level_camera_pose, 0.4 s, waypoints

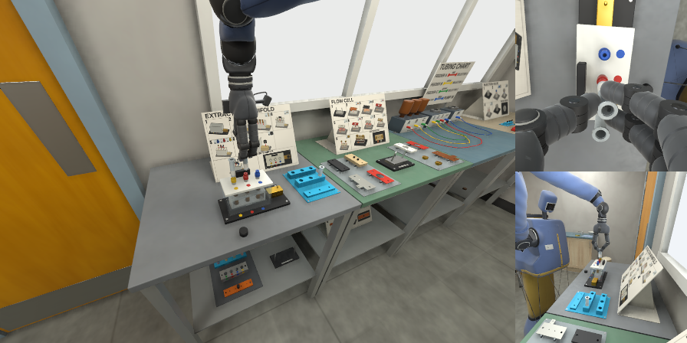R -41 252 472, 1 100 0, 37 0 -93, 0, tips 0 -11 176, 15 8 177, -15 14 179. Base. Head -1 34. Camera 1376, 0 57 82, 100 0 0
R490563368501600500537500407000t500500500i500500500m500500500 B500500500 E500500

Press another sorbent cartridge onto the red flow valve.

R490564368500600500537500407000t500506498i500499500m500491496
